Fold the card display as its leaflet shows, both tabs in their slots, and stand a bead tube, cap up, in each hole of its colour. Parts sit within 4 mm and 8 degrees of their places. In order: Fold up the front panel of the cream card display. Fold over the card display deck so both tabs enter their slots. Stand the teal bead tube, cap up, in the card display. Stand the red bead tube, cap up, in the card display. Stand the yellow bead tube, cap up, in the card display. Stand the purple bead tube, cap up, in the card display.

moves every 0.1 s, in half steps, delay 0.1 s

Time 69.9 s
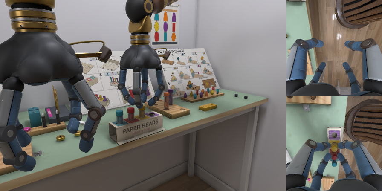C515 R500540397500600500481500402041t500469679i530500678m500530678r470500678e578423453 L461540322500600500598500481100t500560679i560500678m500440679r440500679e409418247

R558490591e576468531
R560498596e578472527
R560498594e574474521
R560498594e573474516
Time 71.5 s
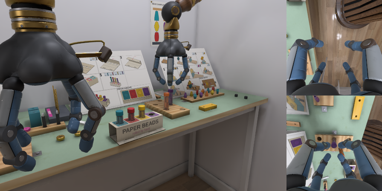C515 R531539450500600500481500402042t500469679i531500679m500531679r469500678e617410462 L461540322500600500598500481100t500560679i560500678m500440679r440500679e409418247

R504546500t500508500i492500500m500492500r507500500
R502536500t500512500i489500500m500489500r511500500
R502520498t500512500i488500500m500488500r511500500
Rt500505500i495500500m500495500r507500500
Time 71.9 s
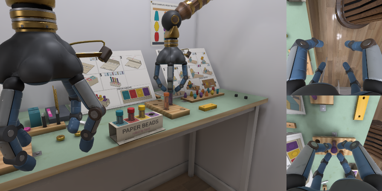C515 R531548451500600500481500402025t500479679i523500679m500523679r477500679e615416461 L461540322500600500598500481100t500560679i560500678m500440679r440500679e409418247

Ri495500500m500498500r505500500
Rt500506497i493500496m500492496r506500497
R502500500t500515492i480500488m500479488r519500489
Rt500523486i470500479m500468479r529500480
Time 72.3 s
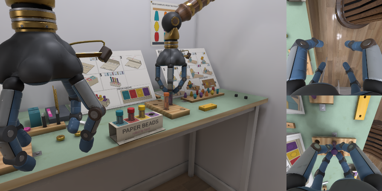C515 R531548451500600500481500402019t500482679i519500679m500520679r481500679e615416461 L461540322500600500598500481100t500560679i560500678m500440679r440500679e409418247

Rt500521487i471500481
Rt500520488i473500482m501471481r527500482
R502482498e496484504
R502452498i472499482
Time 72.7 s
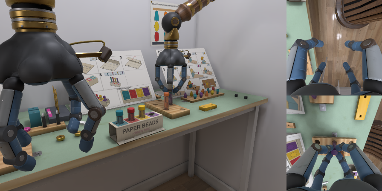C515 R531547451500600500481500402016t500483678i518500678m500519679r482500678e615415461 L461540322500600500598500481100t500560679i560500678m500440679r440500679e409418247

R502422500m501470481
R502406500
R497412486e503440506
R485432461
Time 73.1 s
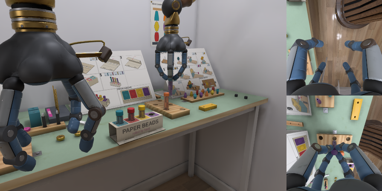C515 R531529450500600501481501402016t500483678i518500678m500519678r482500678e618402463 L461539322500600500598500481100t500560679i560500678m500440679r440500679e409418247

R472458435
R461482418
R456498410
R456506408e430522496
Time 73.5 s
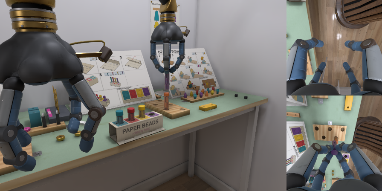C515 R523524434500600501481500402016t500483678i518500678m500519678r482500678e609402463 L461540322500600500598500481100t500560679i560500678m500440679r440500679e409418247

R458514406e424530491
R460524410e427540488
R461530412e429546484
R463534414e429548480
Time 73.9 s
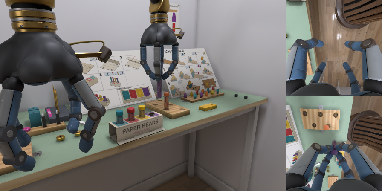C515 R514528414500600500481500402016t500483678i518500678m500519678r482500678e593410460 L461540322500600500598500481100t500560679i560500678m500440679r440500679e409418247

R466530425e436544478
R475522444e451532482
R487512467
hold
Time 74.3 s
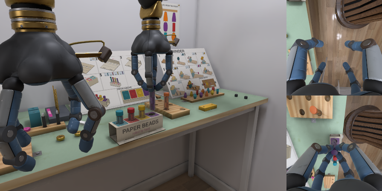C515 R508534401501600500481501402016t500483678i518500678m500519678r482500678e582417457 L460540322500600500598500481100t500560679i560500678m500440679r440500679e409418247

hold
R504498500
hold
R502506498
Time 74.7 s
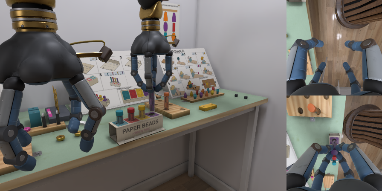C515 R508534401500600500481500402016t500483678i518500678m500519678r482500678e583417457 L461540322500600500598500481100t500560679i560500678m500440679r440500679e409418247

R500516498
R502522500i473500483m500471481
R502524500
R504526500
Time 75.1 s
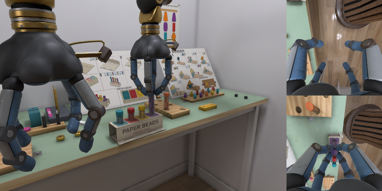C515 R507538401500600500481500402016t500483678i518500678m500519678r482500678e582420456 L461540322500600500598500481100t500560679i560500678m500440679r440500679e409418247

R504528498
R502528500
R502528500
R502528498
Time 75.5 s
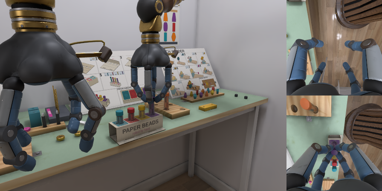C515 R508545401500600500481500402016t500483678i518500678m500519678r482500678e582424454 L461540322500600500598500481100t500560679i560500678m500440679r440500679e409418247

R502526498e493514493
R504518500t500510494i486500492m500484492r514500492e494508495
R504508500t500501500i499500500m500499500r501500500e498504498
Rt500499500i501500500m500501500r499500500
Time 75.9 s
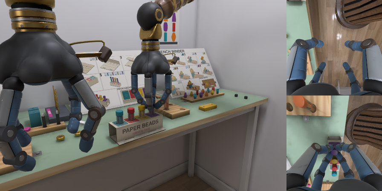C515 R508549401500600500481500402018t500482679i519500678m500520679r481500678e581426453 L461540322500600500598500481100t500560679i560500678m500440679r440500679e409418247

Rt500499500i501500500m500502500r499500500
Rt500498499i502500499m500502499r498500499
Rt500498499i502500499m500502499r498500499
R502500498t500493500i506500500m500506500r493500500
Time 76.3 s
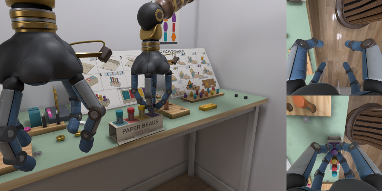C515 R508549401500600500481500402023t500480678i521500678m500522678r479500678e581427453 L461540322500600500598500481100t500560679i560500678m500440679r440500679e409418247

Rm500505500
Ri504500501m500503501r496500501
hold
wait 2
R502470500t500496500i504500500m500504500r496500500
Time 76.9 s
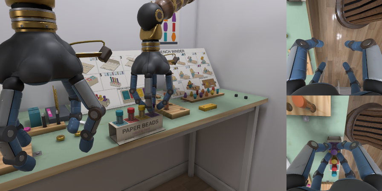C515 R508549401500600500481500402033t500474679i526500679m500527679r474500679e581427453 L461540322500600500598500481100t500560679i560500678m500440679r440500679e409418247

R506440499
R520422498
R537420495e528444523
R553422495e536444521
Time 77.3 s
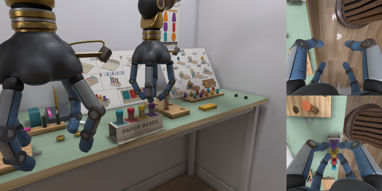C515 R510537401500600500481500402041t500470679i530500679m500530679r470500679e586417457 L461540322500600500598500481100t500560679i560500678m500440679r440500679e409418247

R563434493e544452520
R557450495
R541466496
R520482498
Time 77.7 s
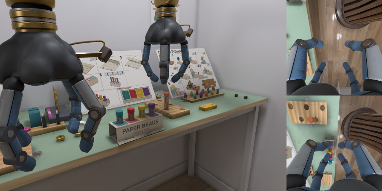C515 R521524400499600500481500402041t500470679i530500679m500531679r470500679e594409461 L461540322500600500598500481100t500560679i560500678m500440679r440500679e409418247

R508494497
hold
hold
hold
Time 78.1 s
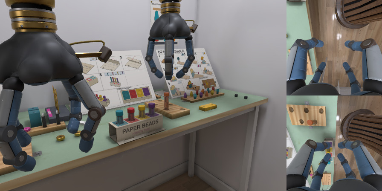C515 R523522400500600500481500402041t500470679i530500679m500531679r470500679e595408461 L460540322500600500598500481100t500560679i560500678m500440679r440500679e409418247

hold
hold
hold
hold
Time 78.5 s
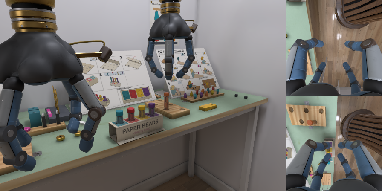C515 R523522400500600500481500402041t500470679i530500679m500531679r470500679e595408461 L461540322500600500598500481100t500560679i560500678m500440679r440500679e409418247

hold
hold
hold
hold
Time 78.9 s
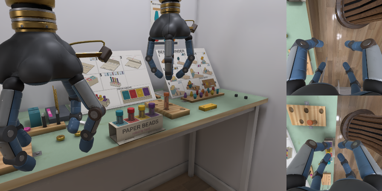C515 R523522400500600500481500402041t500470679i530500679m500531679r470500679e595408461 L461540322500600500598500481100t500560679i560500678m500440679r440500679e409418247

done
